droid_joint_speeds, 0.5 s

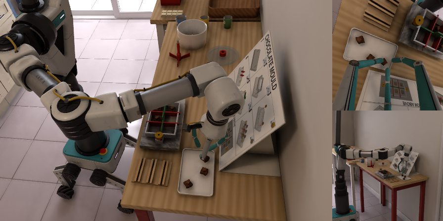R joints 96 37 -85 70 100 -100 -53, 676 -264 54, -19 12 -97, 5 99 12, 29, tips 0 -21 199, 18 10 200, -18 11 199. Torso joints 278. Base. Camera 765 -806 847, -24 64 -74, 96 26 -8

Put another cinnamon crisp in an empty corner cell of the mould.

[-0.01, 0.00, 0.00, -0.01, -0.01, 0.01, -0.01, 0.83, 0.000, 0.000, 0.000, 0.000, 0.000, 0.000, 0.000, 0.000, 0.000, 0.000, 0.000, 0.000, 0.000]
